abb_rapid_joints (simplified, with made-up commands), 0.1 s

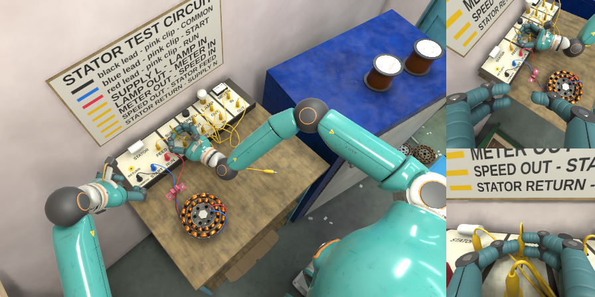R joints 120 31 -117 80 3 -67 -142, 758 -16 58, 99 6 -8, 6 -100 4, 3, tips 0 -10 129, 12 9 131, -12 10 131. L joints 115 71 -61 73 -68 84 -125, 635 214 217, 23 -46 -86, -92 -39 -4, 29, tips 0 24 130, 12 -23 131, -12 -22 131. Torso joints 387. Base. Camera 253 241 942, 34 -32 -88, -73 -68 -3
T_ROB_R: MoveAbsJ [120.0,30.6,-117.0,80.0,3.3,-66.9,-141.8], v10, fine, tool0;
T_ROB_R: g_MoveTo 3.1;
T_ROB_R: Set_thumb [0.0,-10.4,129.2];
T_ROB_R: Set_index [11.5,9.3,130.8];
T_ROB_R: Set_middle [-11.5,10.3,130.6];
T_ROB_L: MoveAbsJ [115.1,70.8,-61.2,72.7,-67.9,83.7,-125.3], v10, fine, tool0;
T_ROB_L: g_MoveTo 29.2;
T_ROB_L: Set_thumb [0.0,23.7,129.7];
T_ROB_L: Set_index [11.5,-22.9,131.1];
T_ROB_L: Set_middle [-11.5,-22.3,130.6];
Set_torso [386.7];
Set_base [0.0,0.0,0.0];

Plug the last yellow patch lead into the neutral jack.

T_ROB_R: MoveAbsJ [118.7,29.8,-117.4,79.1,3.3,-66.2,-141.4], v200, fine, tool0;
T_ROB_R: g_MoveTo 0.0;
T_ROB_R: Set_thumb [0.0,7.0,115.4];
T_ROB_R: Set_index [11.5,-5.2,121.0];
T_ROB_R: Set_middle [-11.5,-5.5,120.5];
T_ROB_L: MoveAbsJ [115.3,70.5,-61.2,72.0,-67.9,83.9,-125.6], v30, fine, tool0;
T_ROB_L: g_MoveTo 29.4;
T_ROB_L: Set_thumb [0.0,23.2,129.7];
T_ROB_L: Set_index [11.5,-23.0,131.0];
T_ROB_L: Set_middle [-11.5,-22.2,130.5];
Set_torso [385.9];
Set_base [-0.1,0.0,0.0];
